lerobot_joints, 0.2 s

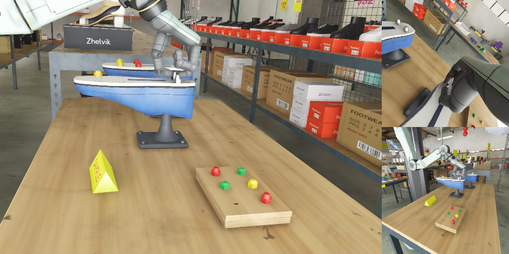R joints -72 9 105 4 -78 -6, 212 532 158, -1 0 -100, 19 98 -1, 3, tips 22 40 128, 24 71 131, 8 52 84, -13 49 75. Torso joints 721. Base. Camera 932 64 297, -77 56 -29, 57 82 6
{"j1.pos": -72.4, "j2.pos": 9.3, "j3.pos": 105.4, "j4.pos": 4.4, "j5.pos": -78.3, "j6.pos": -6.1, "grip.pos": 3, "thumb_x.pos": 22.3, "thumb_y.pos": 39.8, "thumb_z.pos": 127.7, "index_x.pos": 24.5, "index_y.pos": 71.4, "index_z.pos": 130.9, "middle_x.pos": 8.3, "middle_y.pos": 52.4, "middle_z.pos": 83.8, "ring_x.pos": -13.4, "ring_y.pos": 48.6, "ring_z.pos": 74.6, "t1.pos": 721.2, "forward.pos": 0.0, "left.pos": 0.0, "turn_left.pos": 0.0}

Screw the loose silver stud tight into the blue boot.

{"j1.pos": -77.4, "j2.pos": 8.4, "j3.pos": 106.5, "j4.pos": -9.2, "j5.pos": -79.0, "j6.pos": 13.6, "grip.pos": 0, "thumb_x.pos": 23.3, "thumb_y.pos": 45.9, "thumb_z.pos": 125.7, "index_x.pos": 25.5, "index_y.pos": 63.4, "index_z.pos": 126.9, "middle_x.pos": 8.3, "middle_y.pos": 52.4, "middle_z.pos": 81.1, "ring_x.pos": -13.4, "ring_y.pos": 49.3, "ring_z.pos": 72.4, "t1.pos": 721.1, "forward.pos": 0.0, "left.pos": 0.0, "turn_left.pos": 0.0}
